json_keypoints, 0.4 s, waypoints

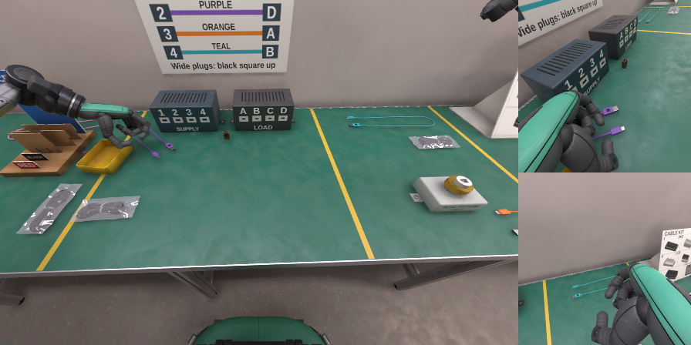R 550 -335 325, 26 34 -90, 78 -62 0, 11, tips 17 29 106, 17 65 107, 6 43 74, -10 40 66, -21 39 60. L 589 337 48, -31 -36 -88, -76 64 0, 11, tips 18 -28 107, 18 -65 107, 6 -43 74, -10 -40 66, -21 -39 60. Base. Head 0 35. Camera 193 0 387, 65 0 -76, 0 -100 0
{"right": {"points": [518.8, -375.2, 433.2, 538.4, -325.4, 324.7, 562.3, -344.6, 324.5], "thumb": [17.1, 28.7, 106.3], "index": [17.5, 65.3, 107.5], "middle": [6.2, 43.4, 74.4], "ring": [-10.1, 40.3, 66.3], "little": [-21.3, 39.4, 59.9]}, "left": {"points": [625.4, 379.9, 153.3, 576.6, 346.7, 47.6, 600.4, 326.7, 47.5], "thumb": [17.6, -28.2, 106.6], "index": [17.7, -65.2, 107.4], "middle": [6.2, -43.5, 74.2], "ring": [-9.9, -40.3, 66.1], "little": [-21.4, -38.9, 59.6]}, "base": [0.0, 0.0, 0.000], "head": [-0.001, 0.618]}

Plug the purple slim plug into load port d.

{"right": {"points": [518.8, -375.3, 433.4, 538.3, -325.5, 324.9, 562.3, -344.8, 324.8], "thumb": [17.1, 28.1, 106.3], "index": [17.3, 65.1, 107.8], "middle": [6.2, 43.5, 74.1], "ring": [-10.1, 40.3, 66.4], "little": [-20.7, 39.4, 59.3]}, "left": {"points": [636.7, 364.9, 105.0, 586.9, 333.0, -0.6, 610.7, 312.0, -0.7], "thumb": [17.7, -28.1, 106.6], "index": [17.6, -65.3, 107.4], "middle": [6.4, -43.5, 75.0], "ring": [-9.9, -40.5, 66.7], "little": [-20.7, -38.9, 60.1]}}
